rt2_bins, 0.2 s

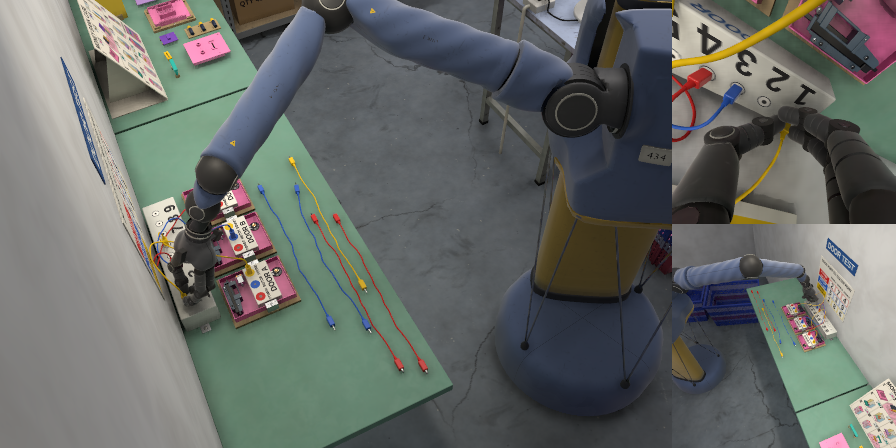R 440 -1098 94, 29 -30 -91, 52 85 -11, 0, tips 0 -10 173, 15 2 170, -15 15 177. Base. Camera 1211 -521 1375, -61 -15 -78, -14 99 -8

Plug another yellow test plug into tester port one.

0 128 128 126 128 128 128 255 128 128 128 128 128 128 128 128 128 128 128 128
